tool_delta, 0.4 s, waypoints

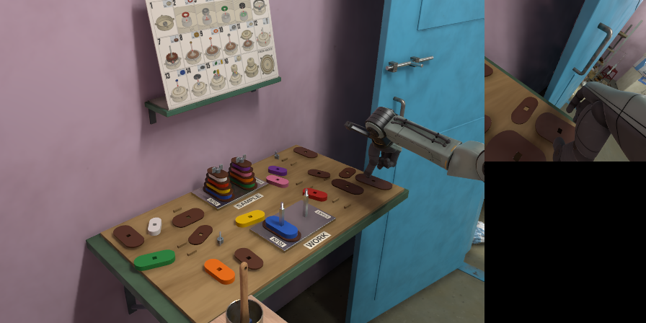R 421 716 1294, -12 99 10, 67 1 75, 38, tips 20 17 139, 20 96 141, 8 52 89, -14 48 80. Base. Camera 777, -1 46 89, 100 2 0

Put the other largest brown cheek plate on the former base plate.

R489499530498500500501t500500500i500500500m500500500r500500500
